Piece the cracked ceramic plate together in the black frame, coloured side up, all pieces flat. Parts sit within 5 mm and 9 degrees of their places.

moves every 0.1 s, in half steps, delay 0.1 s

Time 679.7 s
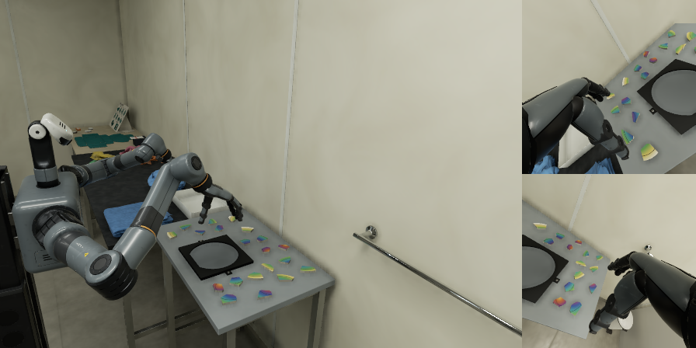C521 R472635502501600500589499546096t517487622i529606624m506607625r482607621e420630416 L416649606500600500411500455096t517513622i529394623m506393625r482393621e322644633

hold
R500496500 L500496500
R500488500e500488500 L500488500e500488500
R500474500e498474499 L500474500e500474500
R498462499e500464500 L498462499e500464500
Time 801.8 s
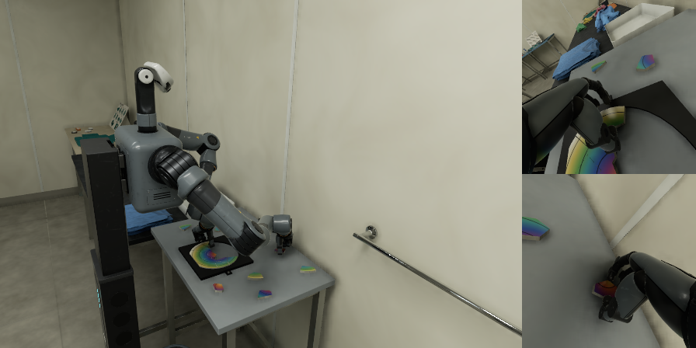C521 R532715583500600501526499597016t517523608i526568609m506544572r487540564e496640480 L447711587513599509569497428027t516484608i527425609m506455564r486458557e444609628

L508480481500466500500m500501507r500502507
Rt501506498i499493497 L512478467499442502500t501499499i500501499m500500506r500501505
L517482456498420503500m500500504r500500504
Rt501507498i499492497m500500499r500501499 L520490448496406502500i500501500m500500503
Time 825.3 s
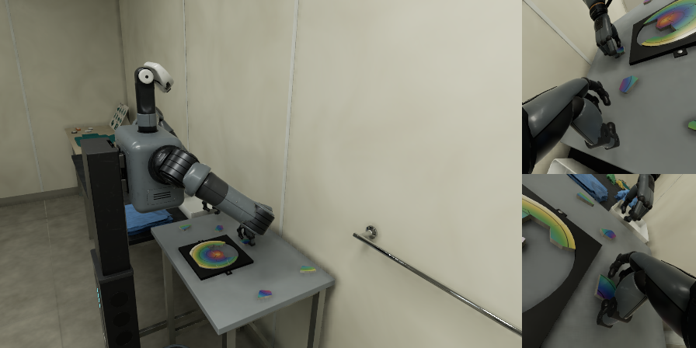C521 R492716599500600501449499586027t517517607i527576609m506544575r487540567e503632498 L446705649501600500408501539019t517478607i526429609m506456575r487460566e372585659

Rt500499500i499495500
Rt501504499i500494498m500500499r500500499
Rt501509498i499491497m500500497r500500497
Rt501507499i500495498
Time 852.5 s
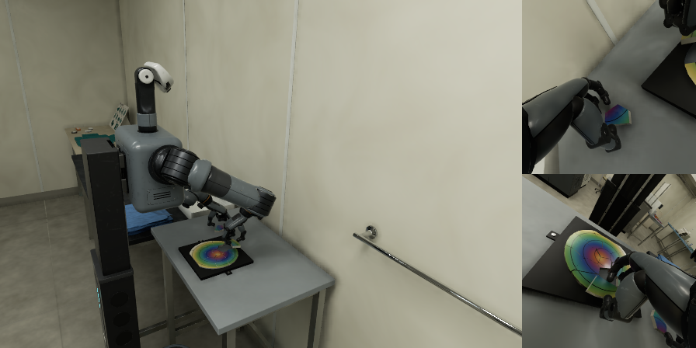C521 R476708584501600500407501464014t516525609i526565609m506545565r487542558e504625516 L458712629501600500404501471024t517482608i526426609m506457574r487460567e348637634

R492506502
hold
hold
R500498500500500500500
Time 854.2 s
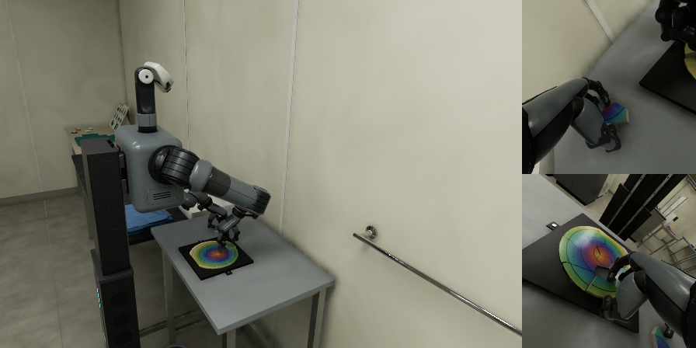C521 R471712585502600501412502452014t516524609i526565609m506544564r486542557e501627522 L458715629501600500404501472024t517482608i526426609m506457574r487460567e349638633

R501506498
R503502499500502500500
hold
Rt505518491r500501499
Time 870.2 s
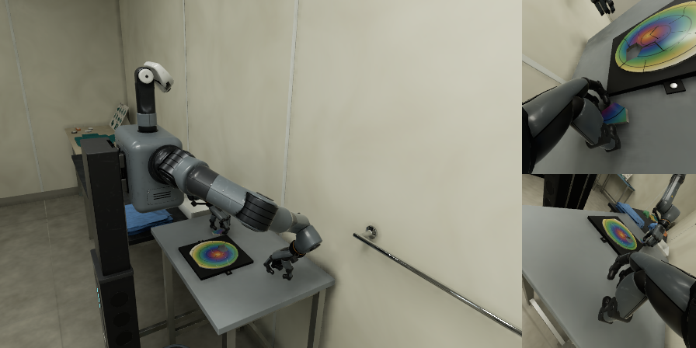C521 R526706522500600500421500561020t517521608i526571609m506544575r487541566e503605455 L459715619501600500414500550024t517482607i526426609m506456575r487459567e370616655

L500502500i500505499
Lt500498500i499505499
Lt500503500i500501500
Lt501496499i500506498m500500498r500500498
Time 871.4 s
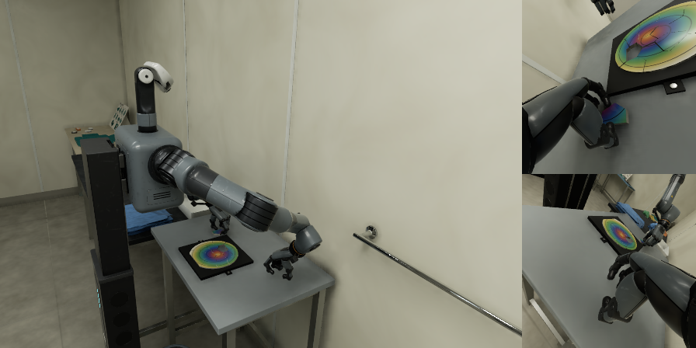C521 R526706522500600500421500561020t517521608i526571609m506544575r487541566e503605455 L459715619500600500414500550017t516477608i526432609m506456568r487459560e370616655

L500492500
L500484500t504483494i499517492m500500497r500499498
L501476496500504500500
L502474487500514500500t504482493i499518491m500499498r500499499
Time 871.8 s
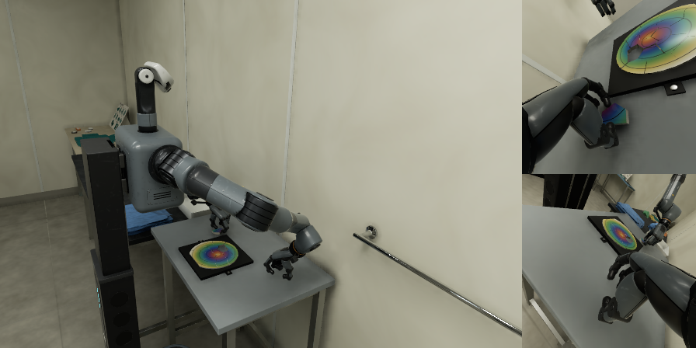C521 R526706522500600500421500561020t517521608i526571609m506544575r487541566e503605455 L459713619500600500414500551017t516477609i526433609m506456565r487458558e369615655

L508472469500534500500
L513472451500554500500e578450523
L518480437499570502500e602458517
L518490426499580502500
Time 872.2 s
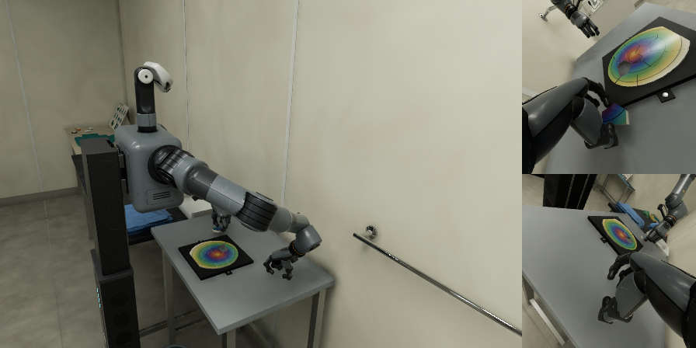C521 R526706522500600500421501561020t517521608i526571609m506544575r487541566e503605455 L461708612501600500432500573017t515477609i526433609m506455564r486457557e378607659

L521494418499590502500t505481492r500500499
L518496411499596502500
L519496410499600502500
L519498410500598500500
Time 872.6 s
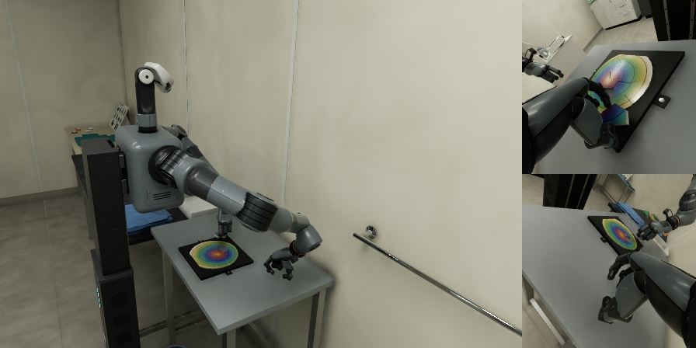C521 R526706522500600500421500561020t517521608i526571609m506544575r487541566e503606455 L464707595500600500492500600017t515477609i526433609m506455564r486457556e400607657

L520500420500588500500e609528445
L515506433500574500500e596522442
L511508455500550500500
L505508474500528500500
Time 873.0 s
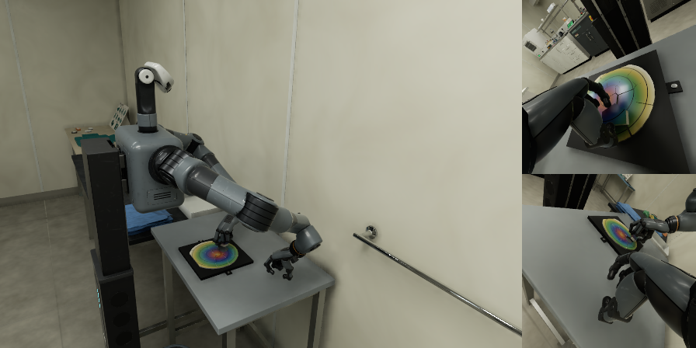C521 R526706522500600500421500561020t517521608i526571609m506544575r487541566e503605455 L468708579500600500551500586017t515477609i526433609m506455564r486457556e422614646

L501504491
L498502499500502500500
hold
hold
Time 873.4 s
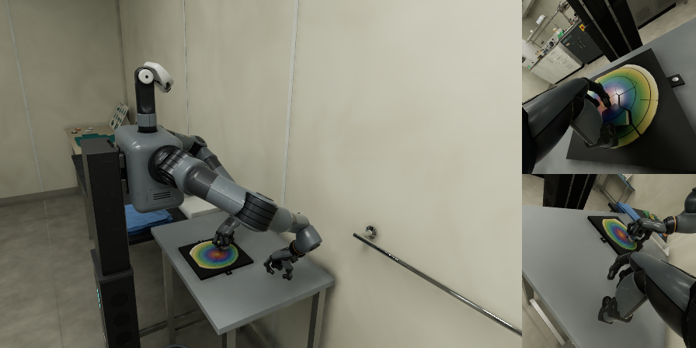C521 R526706522500600500421500561020t517521608i526571609m506544575r487541566e503606455 L468709577500600500557500582017t515477609i526433609m506455564r486457556e427615643

Lt506481491
hold
hold
L498500499501496498500
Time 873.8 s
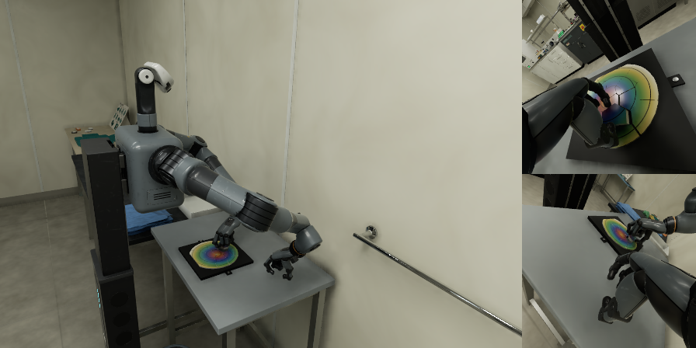C521 R526706522500600500421500561020t517521608i526571609m506544575r487541566e503606455 L468709577500600500557500582017t516477609i526433609m506455564r486457556e427616643

L497504498502494497500
L497508498502494497500
L497510498501496498500
L498512499501496498500
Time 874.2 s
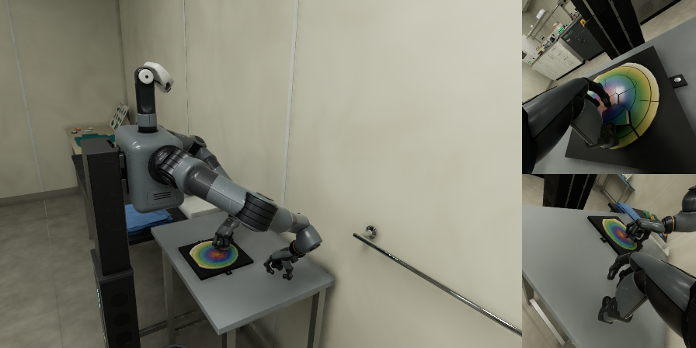C521 R526706522500600500421500561020t517521608i526571609m506544575r487541566e503606455 L468710577502600501554498584017t516477609i526433609m506455564r486457556e426616643

L500512500
L500508500
L498504499
L497502498
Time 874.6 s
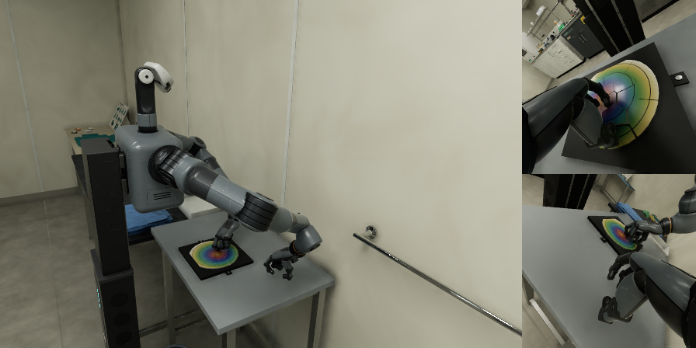C521 R526706522500600500421500561020t517521608i526571609m506544575r487541566e503606455 L468712577502600502553497585017t516477609i526433609m506455564r486457556e425617643

hold
L498500499
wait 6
L499502502t503490496i499509496
Lt500501500i500501500
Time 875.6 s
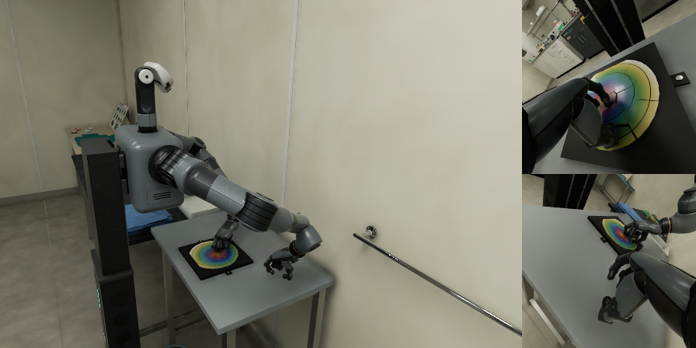C521 R526706522500600500421500561020t517521608i526571609m506544575r487541566e503606455 L468712576503600502553497585017t516477609i526433609m506455564r486457556e425617643

Li500499500
Lt500502500i500498500
Lt500503500i500497500
Lt501506500i501493500m500501504r500501503
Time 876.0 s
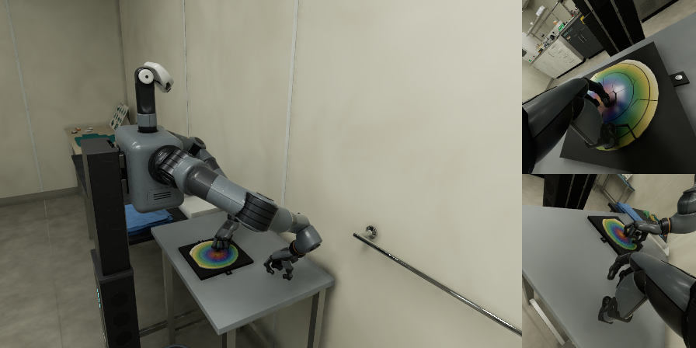C521 R526706522500600500421500561020t517521608i526571609m506544575r487541566e503606455 L468713576503600501553497585018t516478609i526432609m506455564r486457556e425617643

L500492500t501506500i501491500m500501507r500501505
L499484502t501503499m500502507r500500506
L497478508m500500506r500501506
L495476518500498500500m500500504r500501505
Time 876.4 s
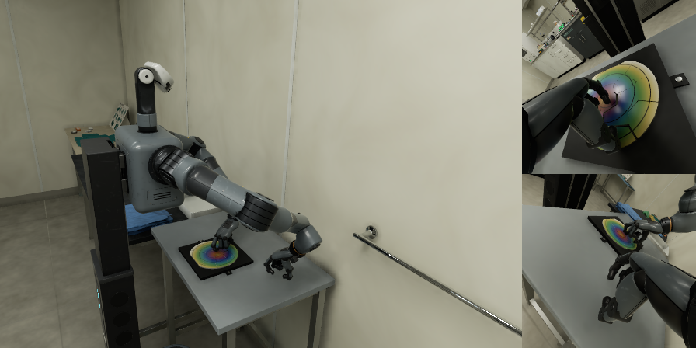C521 R526706522500600500421500561020t517521608i526571609m506544575r487541566e503606455 L467711577503600502553497585028t517485609i527423609m506456570r487458561e425616643

L491468547499496502500m500499503
L485462581499492502500i500501500e453460541
L480460614499488502500m500500501r500500501e436450549
L475462632499486502500e424454546
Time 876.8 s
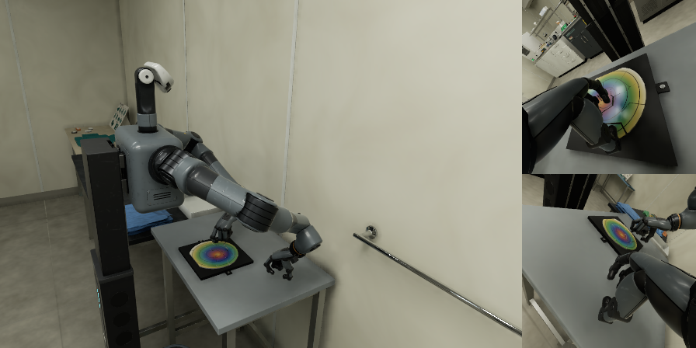C521 R526706522500600500421500561020t517521608i526571609m506544575r487541566e503605455 L466704586502600501550498587029t517484608i527422609m506456574r487459566e419611650

L472470640499486502500e422460537
L471478641499486502500e432464527
L472488640499486502500e440476518
L474496636499486502500e452484511
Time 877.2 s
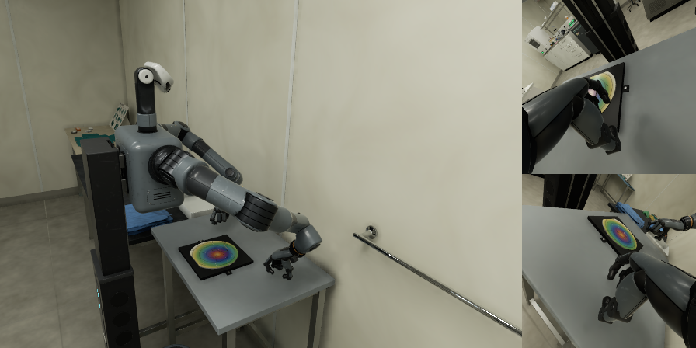C521 R526706522500600500421500561020t517521608i526571609m506544575r487541566e503606455 L460698615502600500541499591028t517484608i527423609m506456575r487459566e403601658

L475502620501488503500e469492506
L481502598501490503500e483494503
L488500562e494498501
L494498530500498500500e497500501
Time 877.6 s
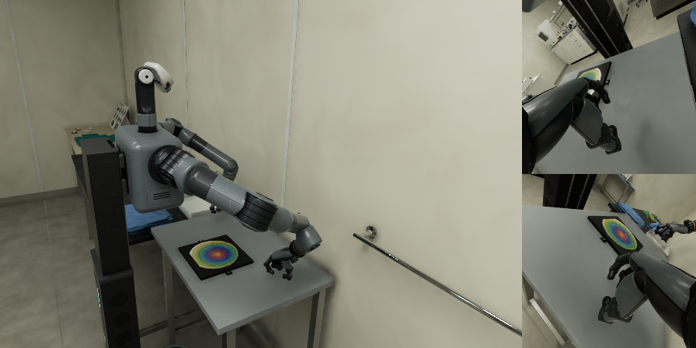C521 R526706522500600500421500561020t517521608i526571609m506544575r487541566e503606455 L455697641500600499532500595028t517484608i527423609m506456575r487459567e395599660

L499500509
hold
hold
L500500500
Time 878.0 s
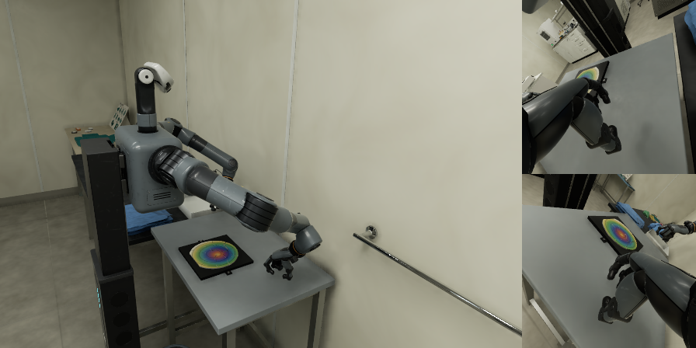C521 R526706522500600500421500561020t517521608i526571609m506544575r487541566e503606455 L455697645500600499531501595028t517484608i527423609m506456575r487459567e395599660

hold
hold
hold
hold
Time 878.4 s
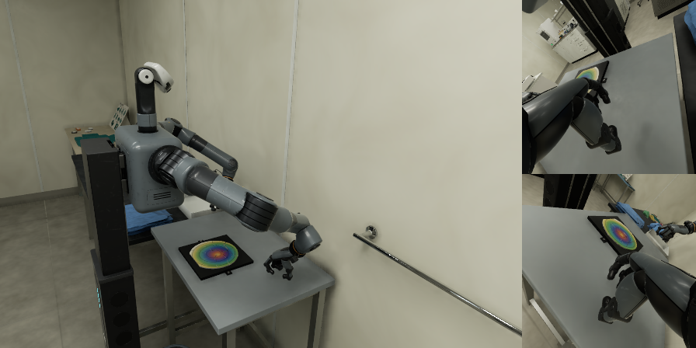C521 R526706522500600500421500561020t517521608i526571609m506544575r487541566e503606455 L455697645500600499531501595028t517484608i527423609m506456575r487459567e395599660

hold
hold
hold
hold
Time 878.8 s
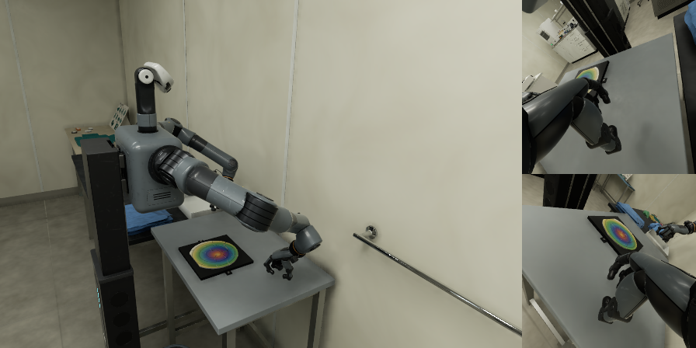C521 R526706522500600500421500561020t517521608i526571609m506544575r487541566e503606455 L455697645500600499531500595028t517484608i527423609m506456575r487459567e395599660

done
